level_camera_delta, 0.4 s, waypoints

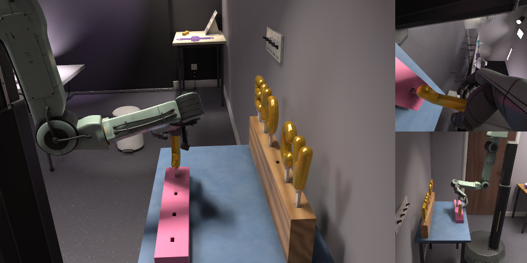R -99 482 1115, 24 64 73, -95 -1 32, 47, tips 19 22 148, 31 89 150, 9 89 150, -13 48 74. Base. Camera 670, -2 39 92, 100 4 0

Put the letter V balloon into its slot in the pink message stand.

R494481480500500500501t500500500i500501500m500501500r500500505 B500500500
